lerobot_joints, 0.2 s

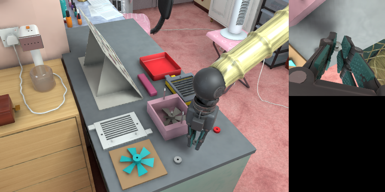R joints 133 36 49 126 -67 -62 -36, 571 -103 70, 0 0 -100, -95 -31 0, 13. Torso joints 505. Base. Camera 331 394 705, 52 -55 -65, -71 -70 2
{"j1.pos": 133.0, "j2.pos": 35.6, "j3.pos": 49.1, "j4.pos": 126.1, "j5.pos": -67.0, "j6.pos": -61.8, "j7.pos": -35.7, "grip.pos": 12, "t1.pos": 505.3, "forward.pos": 0.0, "left.pos": 0.0, "turn_left.pos": 0.0}

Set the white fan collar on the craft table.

{"j1.pos": 131.0, "j2.pos": 34.5, "j3.pos": 47.6, "j4.pos": 127.5, "j5.pos": -70.5, "j6.pos": -58.9, "j7.pos": -32.3, "grip.pos": 9, "t1.pos": 504.7, "forward.pos": -0.1, "left.pos": 0.0, "turn_left.pos": 0.0}
